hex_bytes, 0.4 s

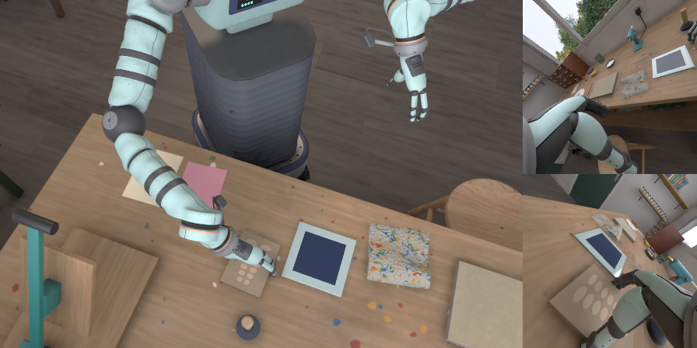R -13 959 272, 2 100 0, 92 -2 -38, 81, tips 13 -12 102, 18 92 103, 4 92 104. L 318 763 577, 0 100 0, -42 0 91, 81, tips 13 10 103, 18 -89 104, 3 -89 105. Camera 968, 1 89 46, 100 -1 0

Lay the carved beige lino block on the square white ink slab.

7FA7FE73380B7F98190D38008008008008008008008008008047FB802800800800000800800800800800800800800800
